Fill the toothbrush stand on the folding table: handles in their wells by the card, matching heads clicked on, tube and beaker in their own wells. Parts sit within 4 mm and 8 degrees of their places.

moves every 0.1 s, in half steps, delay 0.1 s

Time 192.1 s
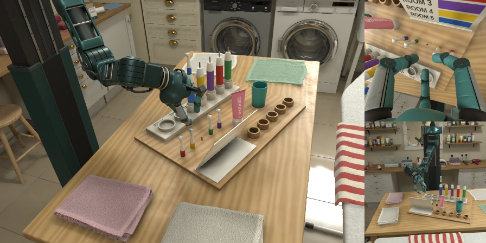C536 R493628431530592523416538460033t500475652i522512652m479512653e426593466

R501530494
hold
R500502500
hold
R500504500
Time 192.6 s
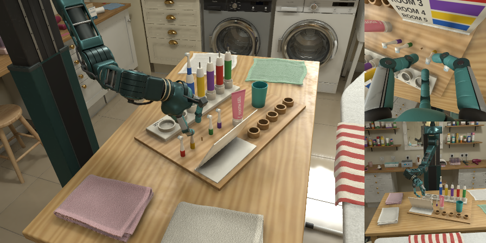C536 R494633430531593522416537460033t500475652i522512652m479512653e426593466

R500526500
R500552502
R500564502
R500556500
R500534500
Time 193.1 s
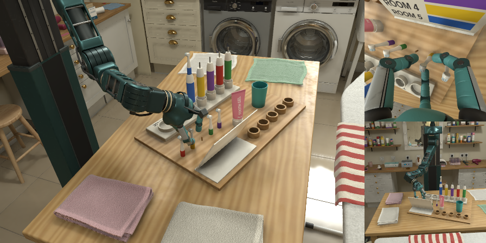C536 R493645431530593523416537460033t500475652i522512652m479512653e425593466

hold
hold
hold
Rt500505500i496498500m504497500
hold
Rt500505500i496498500m505497500
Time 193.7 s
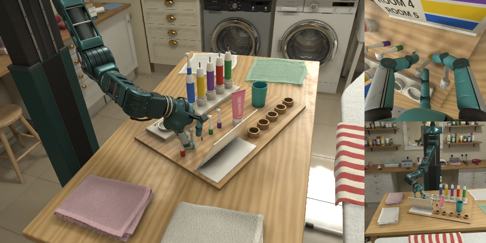C536 R493646431531593522416537460027t500479652i519511652m481511653e425593466

Rt500505500i496498500m505497500
Rt500505500i496498500m505497500
Rt500505500i496498500m505497500
Rt500505500i496497500m505497500
Rt500505500i496498500m505497500
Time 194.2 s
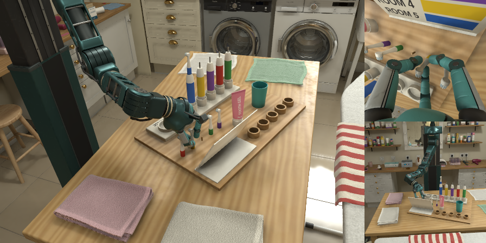C536 R493646431531593522416537460012t500486652i514508653m488507653e425593466

Rt500505500i496497500m505497500
Rt500501500i495497500m501499500
Rt500505497i494496496m507496495
Rt500513492i484491489m517490488
Rt500516491i481489487m521488486
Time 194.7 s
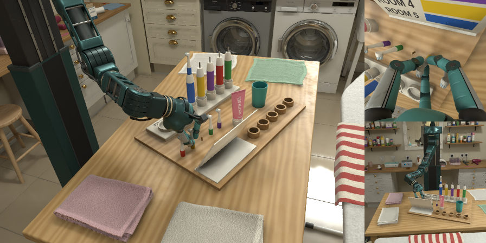C536 R493646431530593522416537460006t500490652i511506652m491505652e425593466

Rt500514492m519489487
R502492500497500505500i482490488
R502480500491498512500
R504472501488496514500
R504470501488496514500
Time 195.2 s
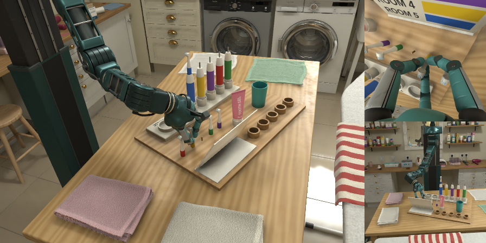C536 R494642430524595518415530457005t500490651i511506652m491505652e427593467

R503468511491496512500
R505464528
R508454549
R516438568
R526426579t500514492i481489487m520488486
